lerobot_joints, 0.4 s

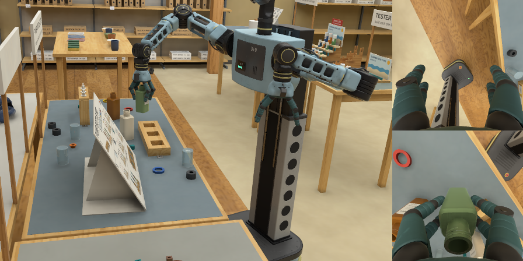R joints -40 119 18 104 -71 61 82, 439 -379 120, -1 3 -100, -52 86 3, 44, tips 19 -29 131, 19 30 131, -19 30 131, -19 -30 131. L joints 116 107 -95 131 -83 109 -11, 295 409 250, 0 0 -100, 80 -59 0, 112, tips 19 66 131, 19 -66 131, -19 -66 131, -19 66 131. Torso joints 701. Base. Camera 1271 1474 728, -49 -80 -35, -86 51 5
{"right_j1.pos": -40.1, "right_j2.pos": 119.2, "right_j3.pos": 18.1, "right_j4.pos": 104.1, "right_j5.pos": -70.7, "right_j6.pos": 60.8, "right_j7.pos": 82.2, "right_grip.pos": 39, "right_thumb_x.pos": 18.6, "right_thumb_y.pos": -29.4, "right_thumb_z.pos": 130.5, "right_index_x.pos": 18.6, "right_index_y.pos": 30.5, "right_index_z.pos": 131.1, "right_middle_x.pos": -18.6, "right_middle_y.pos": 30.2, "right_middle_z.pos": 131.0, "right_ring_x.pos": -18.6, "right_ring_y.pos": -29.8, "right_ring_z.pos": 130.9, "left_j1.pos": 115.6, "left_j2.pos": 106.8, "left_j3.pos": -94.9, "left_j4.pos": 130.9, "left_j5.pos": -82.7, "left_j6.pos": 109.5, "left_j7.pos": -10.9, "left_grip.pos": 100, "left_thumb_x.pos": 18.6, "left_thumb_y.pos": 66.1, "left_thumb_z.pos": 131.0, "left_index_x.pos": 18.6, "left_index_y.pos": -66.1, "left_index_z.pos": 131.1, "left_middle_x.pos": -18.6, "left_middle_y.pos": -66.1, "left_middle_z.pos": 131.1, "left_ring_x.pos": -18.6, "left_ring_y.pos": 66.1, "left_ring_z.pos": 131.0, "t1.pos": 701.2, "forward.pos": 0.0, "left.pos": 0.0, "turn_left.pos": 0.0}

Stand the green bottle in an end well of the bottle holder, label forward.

{"right_j1.pos": -47.6, "right_j2.pos": 128.9, "right_j3.pos": 31.4, "right_j4.pos": 103.1, "right_j5.pos": -61.6, "right_j6.pos": 63.0, "right_j7.pos": 60.1, "right_grip.pos": 26, "right_thumb_x.pos": 18.6, "right_thumb_y.pos": -10.7, "right_thumb_z.pos": 125.1, "right_index_x.pos": 18.6, "right_index_y.pos": 0.3, "right_index_z.pos": 120.3, "right_middle_x.pos": -18.6, "right_middle_y.pos": 0.4, "right_middle_z.pos": 121.1, "right_ring_x.pos": -18.6, "right_ring_y.pos": -0.9, "right_ring_z.pos": 121.0, "left_j1.pos": 115.6, "left_j2.pos": 106.9, "left_j3.pos": -94.9, "left_j4.pos": 130.9, "left_j5.pos": -82.8, "left_j6.pos": 109.4, "left_j7.pos": -10.9, "left_grip.pos": 100, "left_thumb_x.pos": 18.6, "left_thumb_y.pos": 66.1, "left_thumb_z.pos": 131.0, "left_index_x.pos": 18.6, "left_index_y.pos": -66.1, "left_index_z.pos": 131.1, "left_middle_x.pos": -18.6, "left_middle_y.pos": -66.1, "left_middle_z.pos": 131.1, "left_ring_x.pos": -18.6, "left_ring_y.pos": 66.1, "left_ring_z.pos": 131.0, "t1.pos": 701.4, "forward.pos": 0.0, "left.pos": 0.0, "turn_left.pos": 0.0}
